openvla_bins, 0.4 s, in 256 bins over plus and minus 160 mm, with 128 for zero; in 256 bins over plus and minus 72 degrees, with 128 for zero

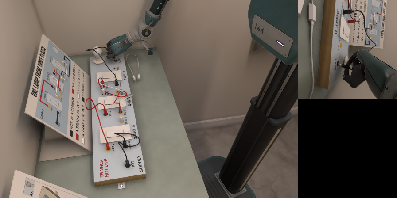R -192 -221 1213, -62 17 76, -59 54 -60, 1, tips 17 34 106, 19 56 108, 6 45 64, -10 43 57, -22 42 52. Base. Camera 787, 1 -69 -72

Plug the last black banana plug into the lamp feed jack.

129 130 128 129 127 129 1 128 128 128 128 128 128 128 128 128 128 128 128 128 128 128 128 128 128
